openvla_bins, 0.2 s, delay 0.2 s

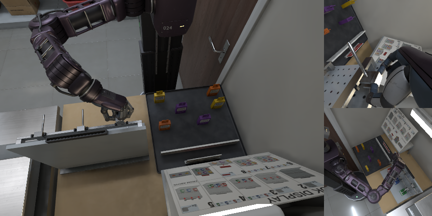R -128 37 562, 5 81 58, 98 -13 11, 11, tips 14 23 91, 15 55 92, 5 38 52, -8 36 47, -18 35 42. Base. Camera 1768, 4 -46 -89

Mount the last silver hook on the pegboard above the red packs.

129 130 131 129 126 127 0 128 128 128 128 128 128 128 128 128 128 128 128 128 128 128 128 128 128
